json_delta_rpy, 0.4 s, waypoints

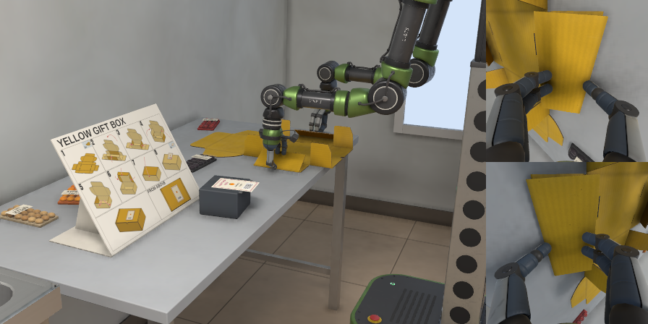R 504 -190 33, 7 56 -82, 1 82 57, 46, tips 0 -33 145, 12 31 147, -12 30 147. L 502 198 34, 8 -56 -83, -1 83 -56, 46, tips 0 33 145, 12 -31 147, -12 -30 147. Base. Camera -236 1911 632, 43 -85 -31, -89 -45 0

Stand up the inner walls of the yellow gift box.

{"right": {"position": {"x": -0.3, "y": 7.1, "z": 14.0}, "rotation": {"roll": 0.9, "pitch": 0.1, "yaw": 0.1}, "grip": 0.39, "thumb": {"thumb_x": 0.0, "thumb_y": -0.8, "thumb_z": 0.9}, "index": {"index_x": 0.0, "index_y": 3.2, "index_z": -0.1}, "middle": {"middle_x": 0.0, "middle_y": 3.2, "middle_z": -0.2}}, "left": {"position": {"x": -0.2, "y": -7.3, "z": 14.0}, "rotation": {"roll": -0.8, "pitch": 0.1, "yaw": -0.1}, "grip": 0.39, "thumb": {"thumb_x": 0.0, "thumb_y": 0.0, "thumb_z": 0.8}, "index": {"index_x": 0.0, "index_y": -3.2, "index_z": -0.1}, "middle": {"middle_x": 0.0, "middle_y": -2.4, "middle_z": 0.0}}, "base": {"forward": 0.0, "left": -0.1, "turn_left": 0.0}}
